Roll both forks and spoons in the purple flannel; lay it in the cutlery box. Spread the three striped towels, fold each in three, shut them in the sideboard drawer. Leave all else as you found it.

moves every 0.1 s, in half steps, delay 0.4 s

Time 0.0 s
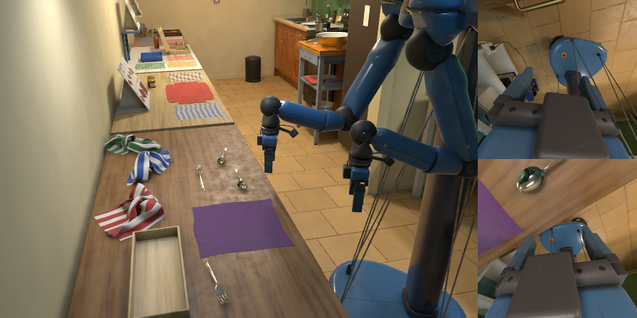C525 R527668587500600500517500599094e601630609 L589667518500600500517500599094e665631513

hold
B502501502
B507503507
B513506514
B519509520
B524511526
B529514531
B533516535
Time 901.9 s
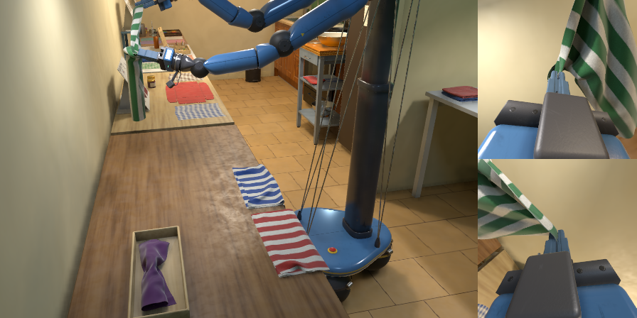C525 R399530672407531482469405494005e519549710 L406568630403476509492561579002e541562630

hold
hold
hold
hold
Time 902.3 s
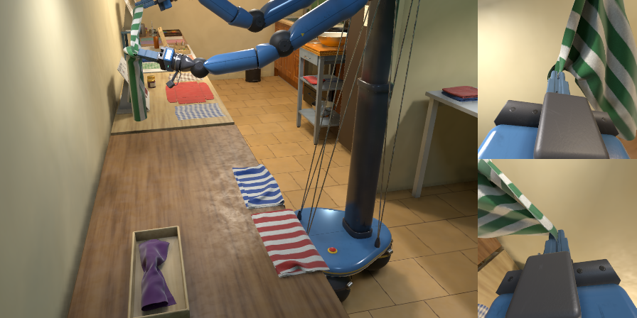C525 R399530672407531482469405494005e519549710 L406568630403476509492561579002e541562630

hold
hold
hold
hold
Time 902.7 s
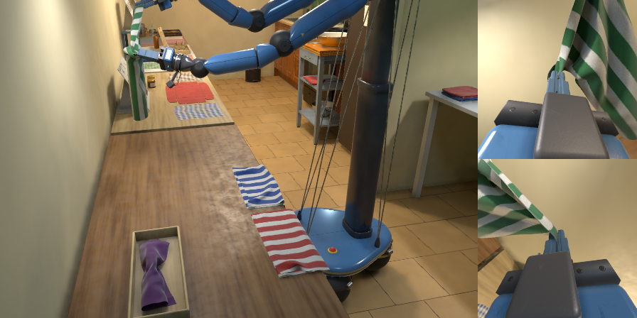C525 R399530672407531482469405494005e519549710 L406568630403476509492561579002e541562630

hold
hold
hold
hold
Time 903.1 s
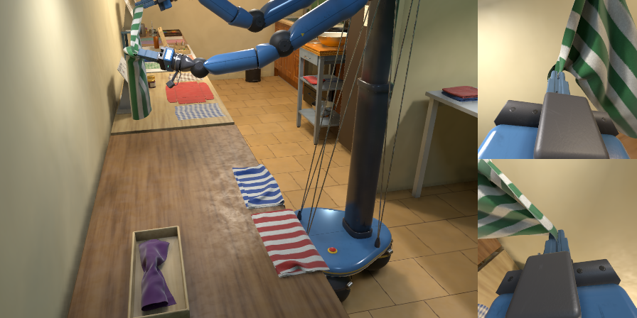C525 R399530672407531482469405494005e519549710 L406568630403476509492561579002e541562630

hold
hold
hold
hold
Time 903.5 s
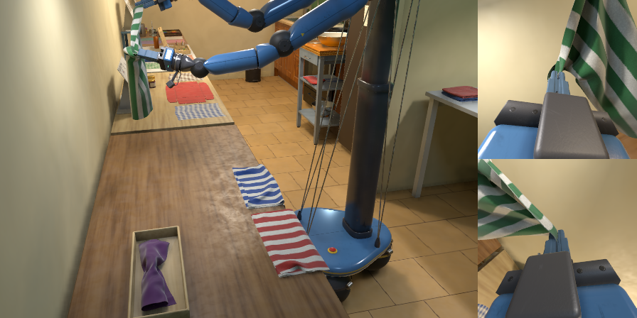C525 R399530672407531482469405494005e519549710 L406568630403476509492561579002e541562630

hold
hold
hold
hold
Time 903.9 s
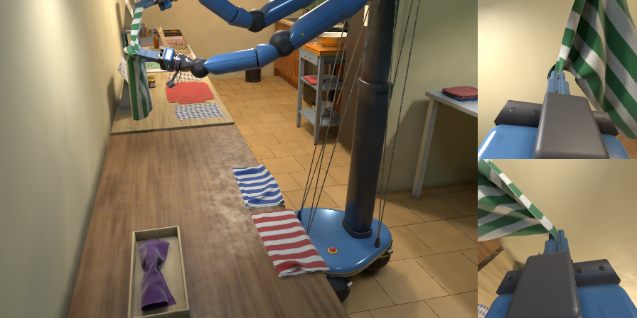C525 R399530672407531482469405493005e519549710 L406568630403476509492561579002e541562630

hold
hold
hold
hold
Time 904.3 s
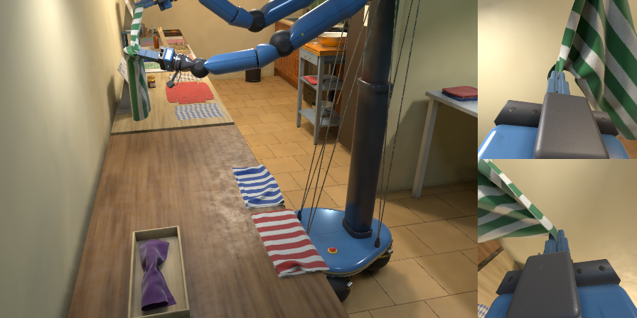C525 R399530672407531482469405493005e519549710 L406568630403476509492561579002e541562630

hold
hold
hold
hold
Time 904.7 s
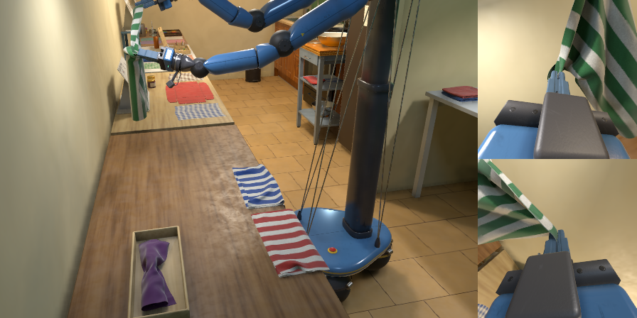C525 R399530672407531482469405493005e519549710 L406568630403476509492561579002e541562630

hold
hold
hold
hold
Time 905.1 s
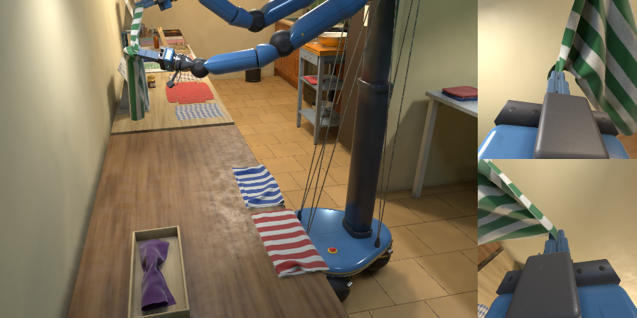C525 R399530672407531482469405493005e519549710 L406568630403476509492561579002e541562630

hold
hold
hold
hold
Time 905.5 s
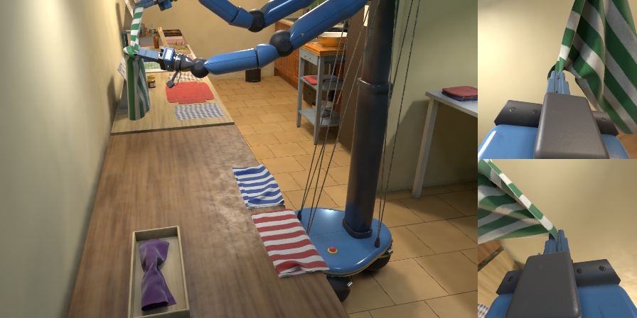C525 R399530672407531482469405493005e519549710 L406568630403476509492561579002e541562630

hold
hold
hold
hold
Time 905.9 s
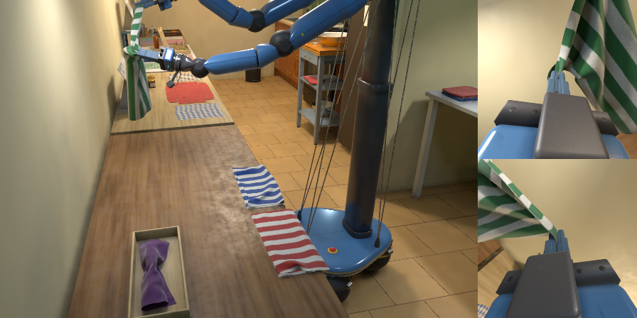C525 R399530672407531482469405493005e519549710 L406568630403476509492561579002e541562630

hold
hold
hold
hold
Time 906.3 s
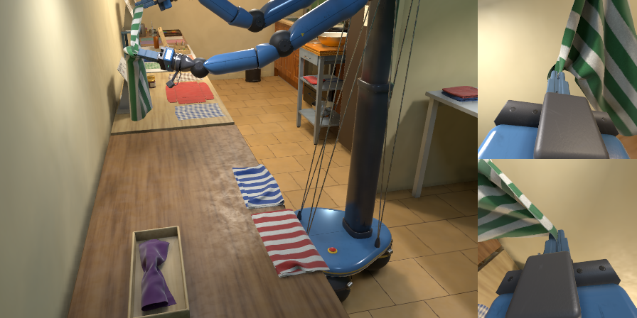C525 R399530672407531482469405493005e519549710 L406568630403476509492561579002e541562630

hold
hold
hold
hold
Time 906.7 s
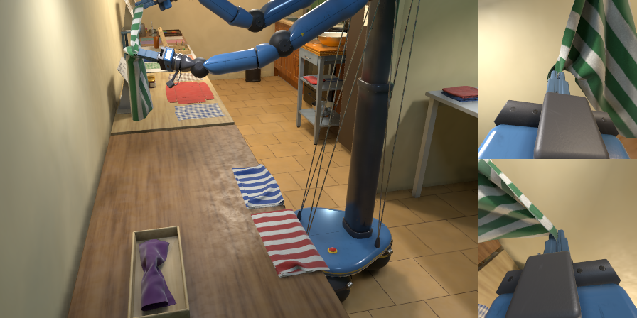C525 R399530672407531482469405493005e519549710 L406568630403476509492561579002e541562630

hold
hold
hold
hold
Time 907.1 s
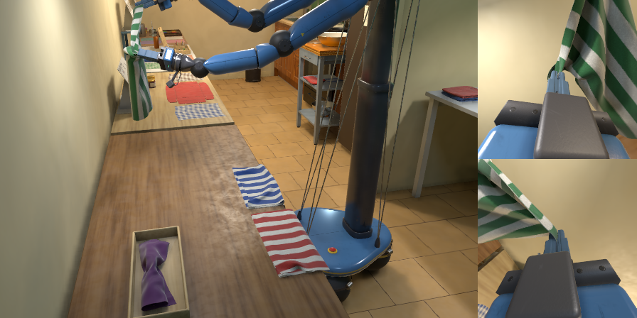C525 R399530672407531482469405493005e519549710 L406568630403476509492561579002e541562630

hold
hold
hold
hold
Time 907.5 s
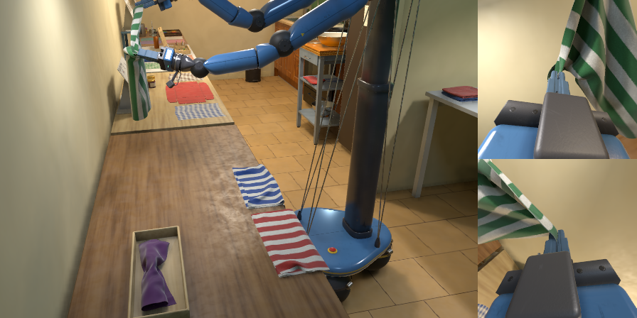C525 R399530672407531482469405493005e519549710 L406568630403476509492561579002e541562630

hold
hold
hold
hold
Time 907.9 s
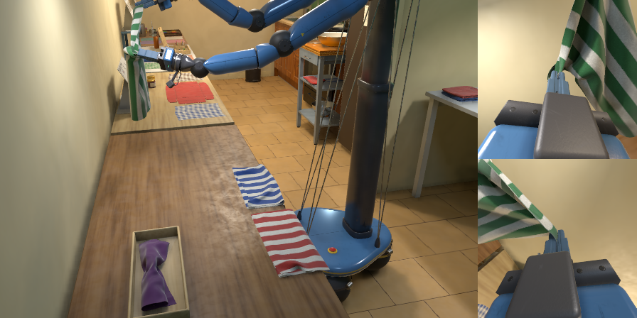C525 R399530672407531482469405493005e519549710 L406568630403476509492561579002e541562630

hold
hold
hold
hold
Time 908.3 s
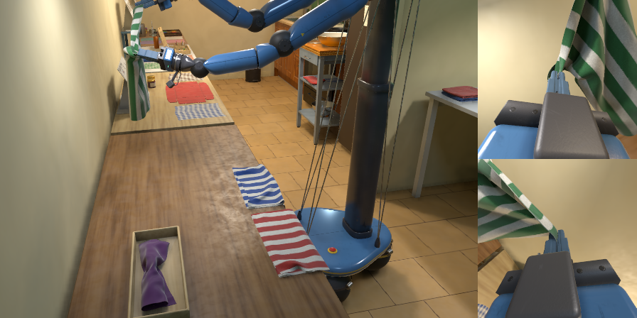C525 R399530672407531482469405493005e519549710 L406568630403476509492561579002e541562630

hold
hold
hold
hold
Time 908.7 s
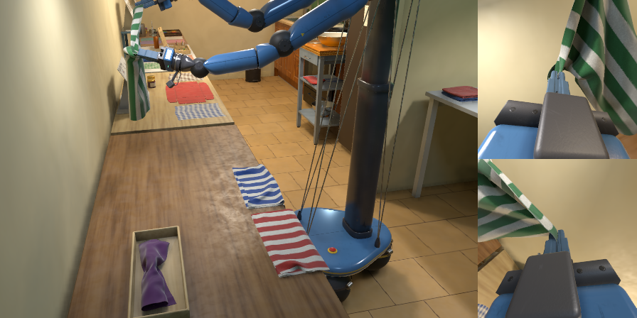C525 R399530672407531482469405493005e519549710 L406568630403476509492561579002e541562630

hold
hold
hold
hold
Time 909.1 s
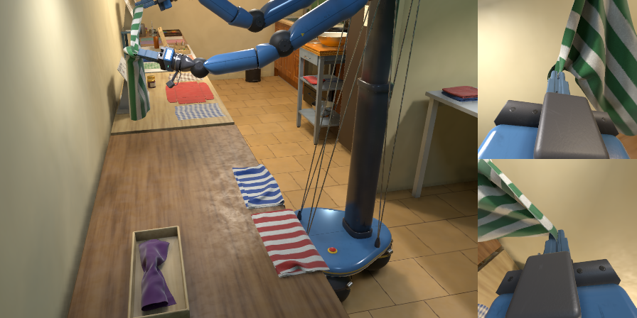C525 R399530672407531482469405493005e519549710 L406568630403476509492561579002e541562630

hold
hold
hold
hold
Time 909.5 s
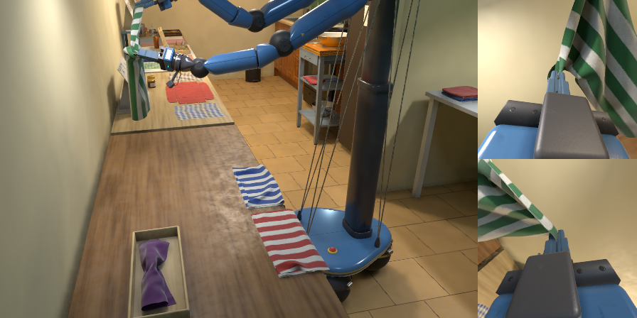C525 R399530672407531482469405493005e519549710 L406568630403476509492561579002e541562630

hold
hold
hold
hold
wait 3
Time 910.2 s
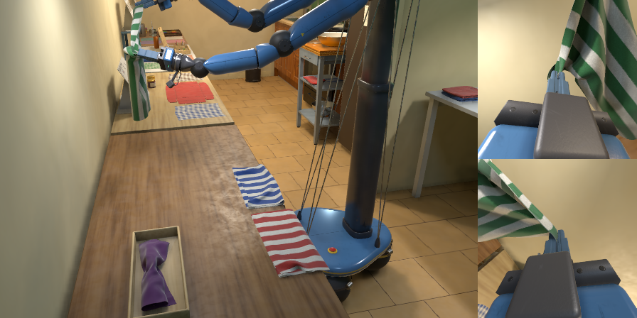C525 R399530672407531482469405493005e519549710 L406568630403476509492561579002e541562630

hold
hold
hold
hold
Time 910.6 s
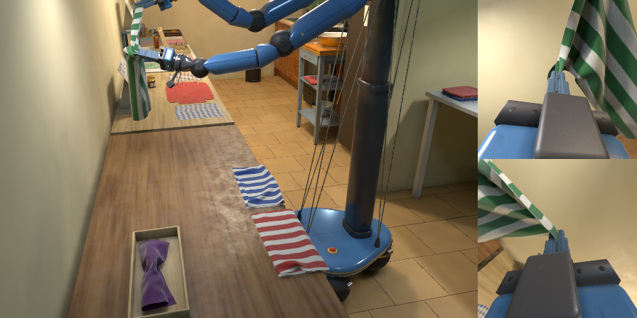C525 R399530672407531482469405493005e519549710 L406568630403476509492561579002e541562630

hold
hold
hold
hold
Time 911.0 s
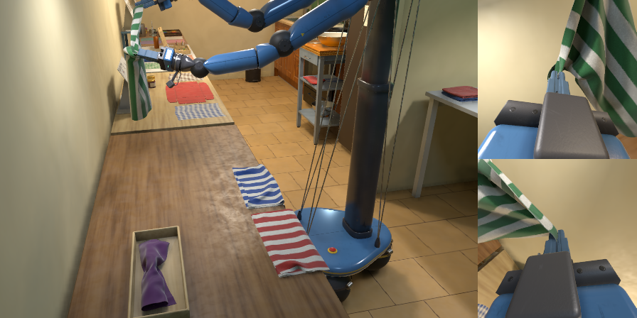C525 R399530672407531482469405493005e519549710 L406568630403476509492561579002e541562630

hold
hold
hold
hold
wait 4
